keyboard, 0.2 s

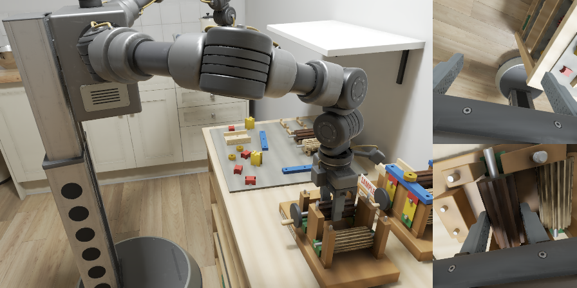R 237 482 588, 5 100 1, 17 0 -99, 43. L 27 355 1436, 0 100 0, 31 0 -95, 110. Base. Camera 575, -2 46 89, 100 5 0

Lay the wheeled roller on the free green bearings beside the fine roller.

R> f3 x10
